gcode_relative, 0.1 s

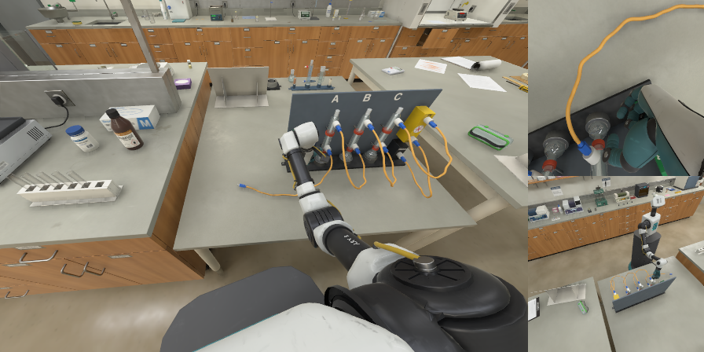R 548 -452 151, 28 -84 -46, 6 50 -87, 14, tips 17 26 107, 17 68 108, 6 44 74, -10 40 66, -21 39 59. Base. Head -19 49. Camera 77 -29 708, 60 -22 -77, -33 -94 1

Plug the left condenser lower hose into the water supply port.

G91 G1 X1.5 Y6.0 Z0.0
